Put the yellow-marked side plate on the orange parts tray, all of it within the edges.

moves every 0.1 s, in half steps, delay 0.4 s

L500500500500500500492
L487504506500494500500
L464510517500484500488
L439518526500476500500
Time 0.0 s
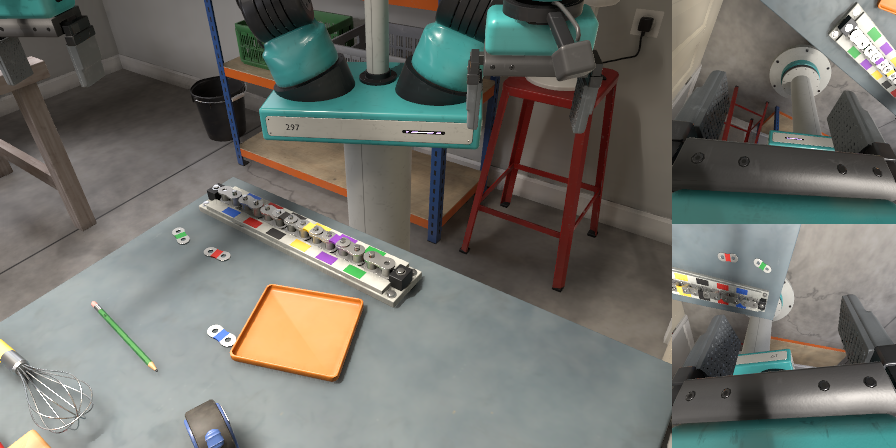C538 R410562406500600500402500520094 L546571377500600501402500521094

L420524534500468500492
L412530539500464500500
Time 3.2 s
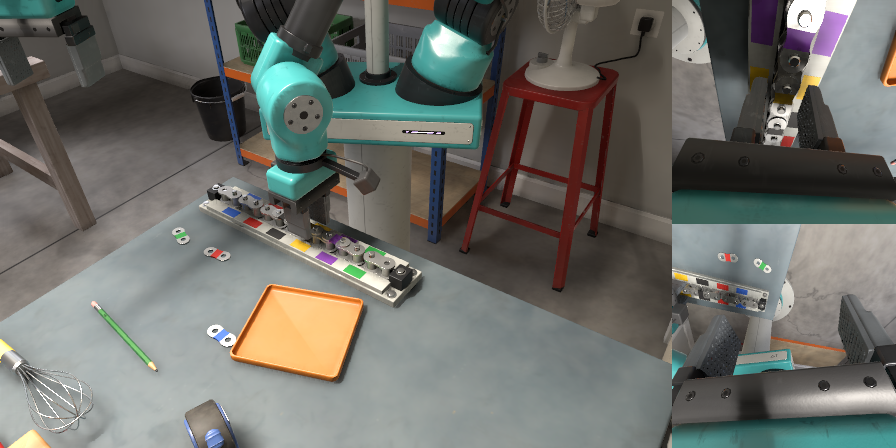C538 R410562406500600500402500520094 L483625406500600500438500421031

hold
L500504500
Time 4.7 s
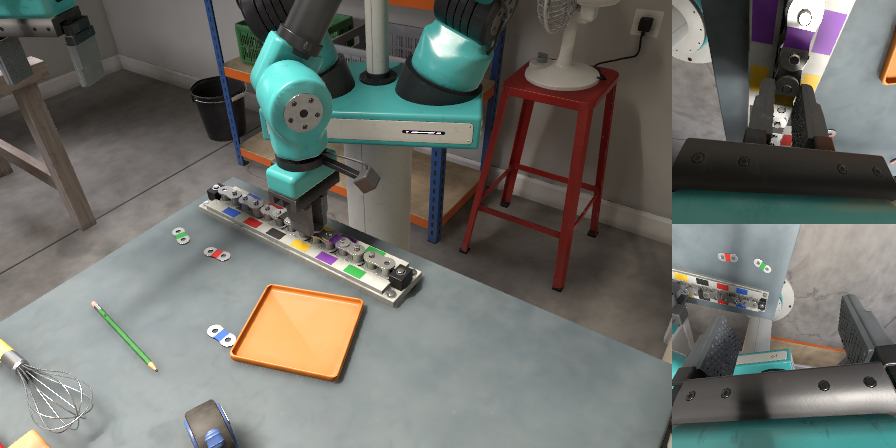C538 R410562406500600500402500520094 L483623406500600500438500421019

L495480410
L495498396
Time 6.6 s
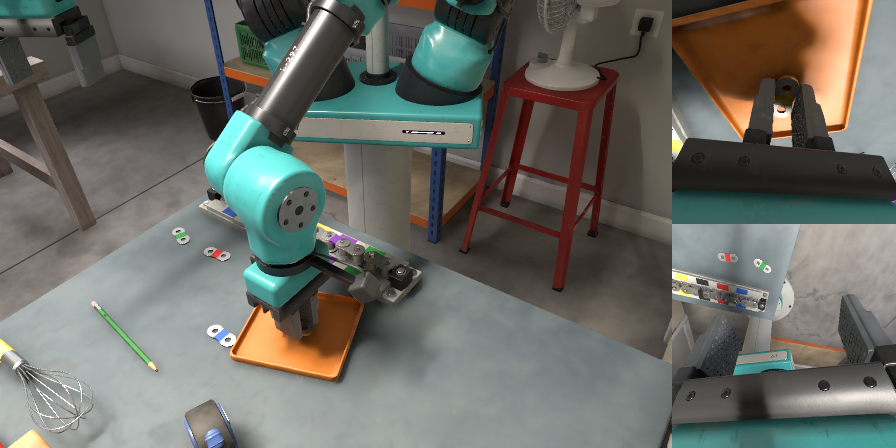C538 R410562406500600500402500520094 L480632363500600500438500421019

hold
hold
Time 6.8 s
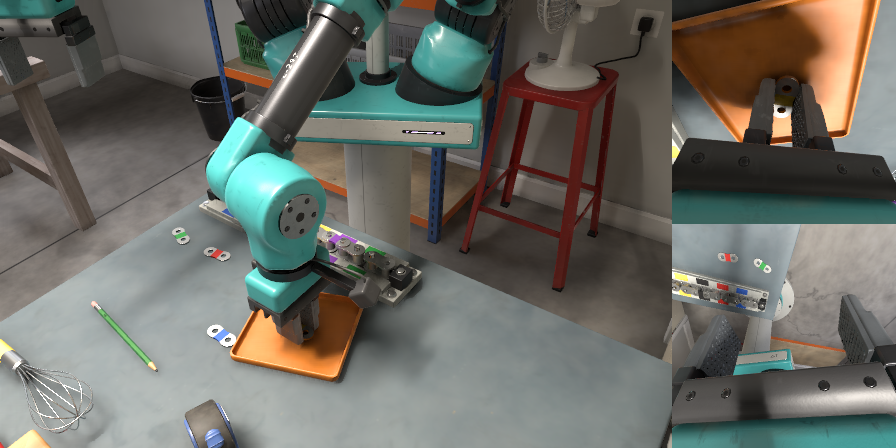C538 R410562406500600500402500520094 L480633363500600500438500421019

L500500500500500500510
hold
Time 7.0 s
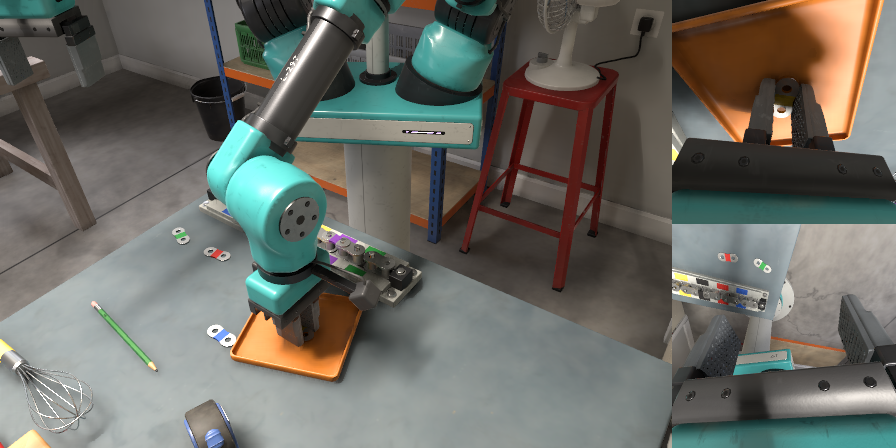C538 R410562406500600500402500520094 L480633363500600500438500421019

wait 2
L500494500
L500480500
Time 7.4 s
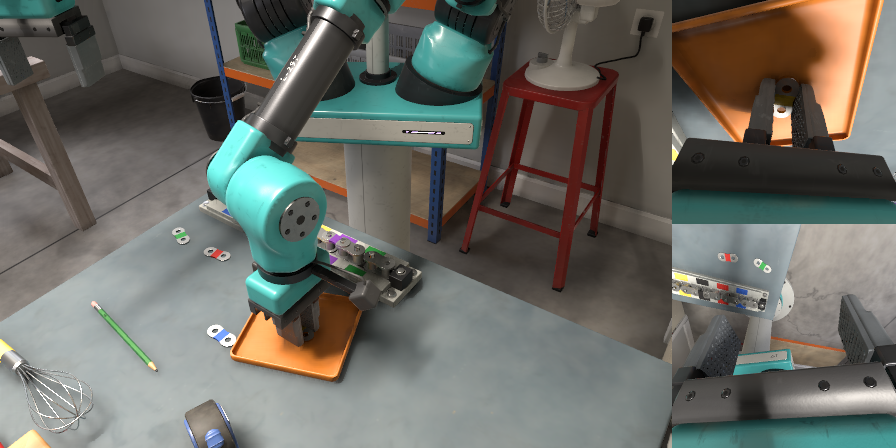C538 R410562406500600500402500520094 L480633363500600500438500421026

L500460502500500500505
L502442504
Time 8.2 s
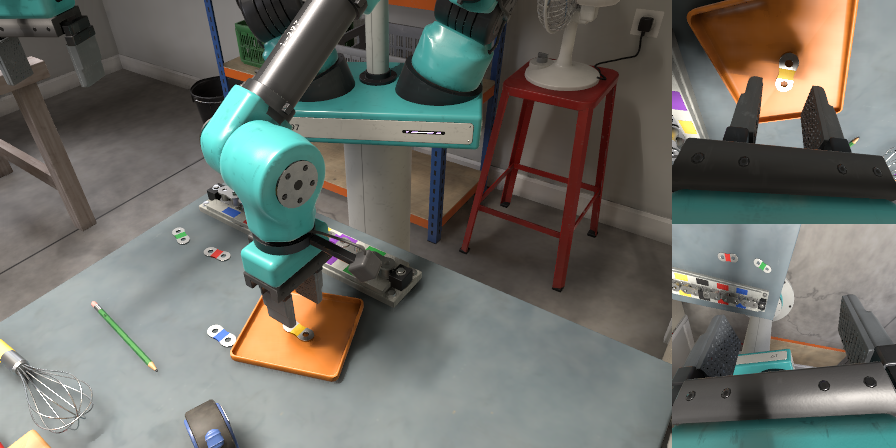C538 R410562406500600500402500520094 L481619365500600500438500421048

hold
hold
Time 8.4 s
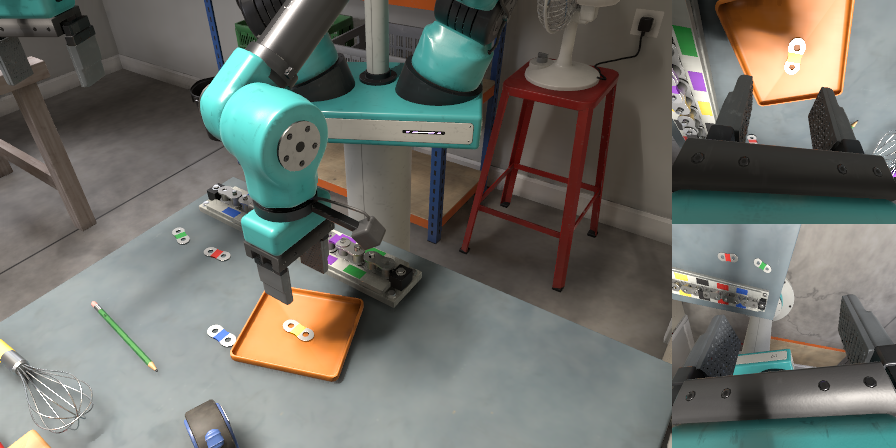C538 R410562406500600500402500520094 L482611368500600500438500421063

L500500500
hold
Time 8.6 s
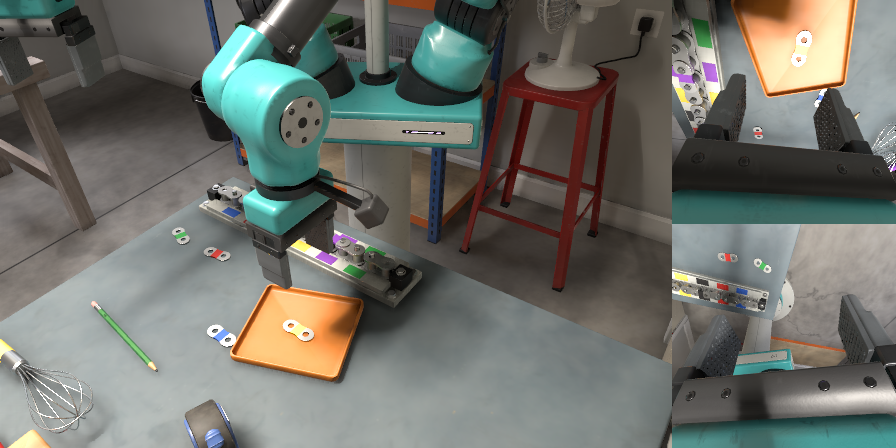C538 R410562406500600500402500520094 L483608369500600500438500421065

hold
hold
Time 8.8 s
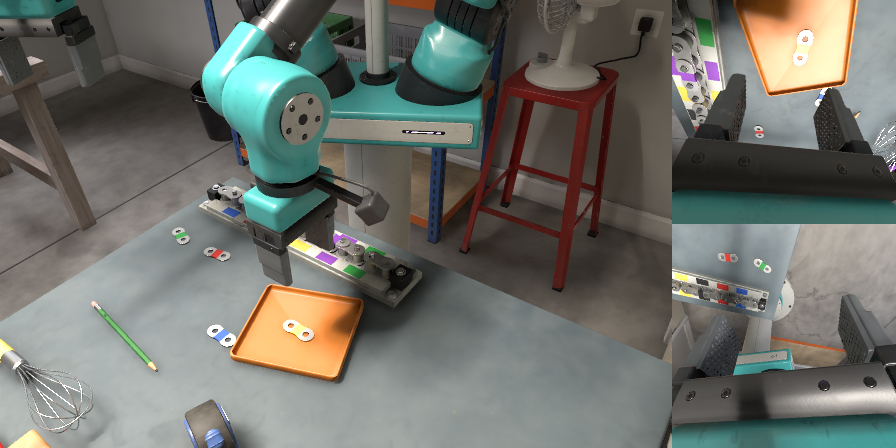C538 R410562406500600500402500520094 L483608369500600500438500421065

hold
hold
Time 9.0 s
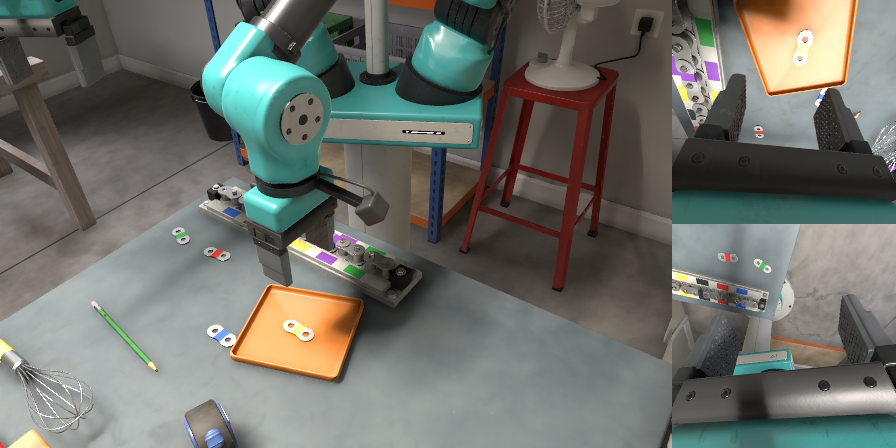C538 R410562406500600500402500520094 L483608369500600500438500421065

hold
hold
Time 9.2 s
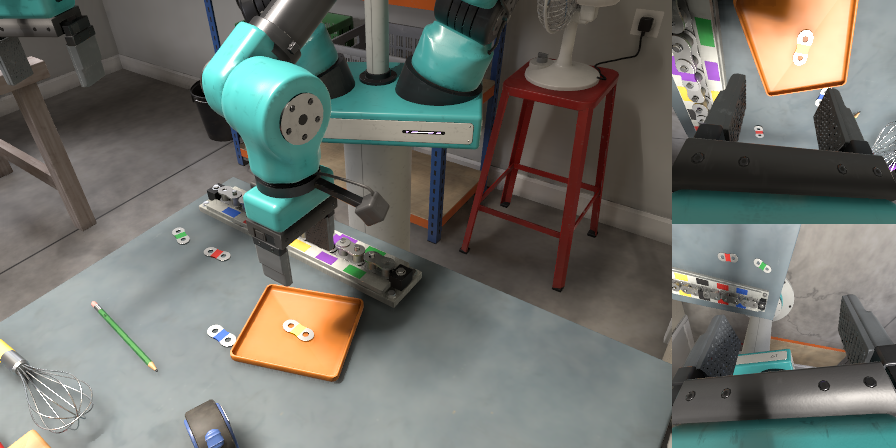C538 R410562406500600500402500520094 L483608369500600500438500421065

hold
hold
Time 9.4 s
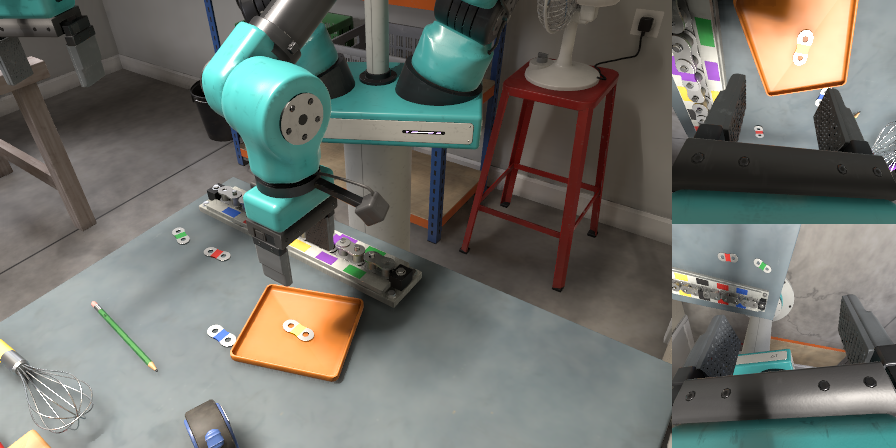C538 R410562406500600500402500520094 L483608369500600500438500421065

done
